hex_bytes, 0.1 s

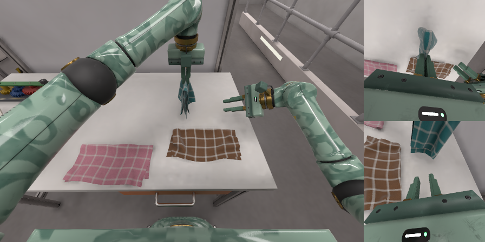R 179 380 376, -78 54 32, 0 -51 86, 24. L 14 298 428, 1 100 0, 100 -1 -1, 3. Base. Head 0 52. Camera 1331, 0 79 62, 100 0 0

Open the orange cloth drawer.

800800800800800800C86800800800800800800F38800800800800800
